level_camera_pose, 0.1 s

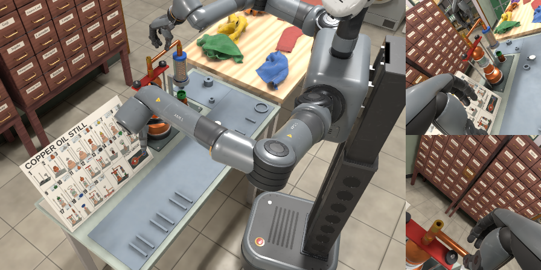R -148 783 1142, -1 100 3, -84 -2 55, 21, tips 16 28 123, 25 65 124, 6 65 125, -13 41 67. L -187 839 745, 0 100 0, 29 0 -96, 56, tips 17 -11 124, 27 -83 125, 6 -83 125, -13 -40 67. Base. Camera 1956, 0 74 67, 100 0 0
R463696535499600503416498555021t500500500i500500500m500500500r500500500 L453710436500600500529500404056t500500500i500500500m500500500r500500500 B500500500

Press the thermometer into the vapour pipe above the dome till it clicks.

R467693533499600503415498553033t500492500i501509500m500509500 Lr500500499
